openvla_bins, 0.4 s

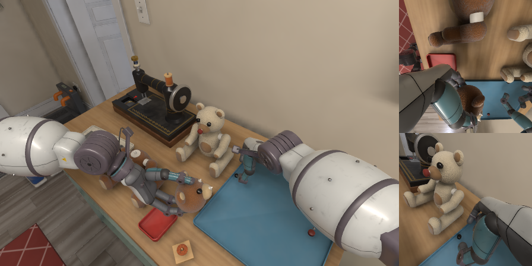R 140 120 780, -24 70 67, 19 -64 74, 35, tips 23 20 140, 23 96 142, 9 54 93. L -39 165 642, 98 18 0, 14 -80 -58, 77, tips 24 -11 153, 31 -109 154, 5 -108 155. Base. Camera 678, -6 -73 -69

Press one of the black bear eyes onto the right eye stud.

131 130 133 135 78 116 75 128 128 128 128 128 128 128 128 128 128 128 128 128 128 128 133 128 128 128 128 128 128 128 128 128 128 128 128
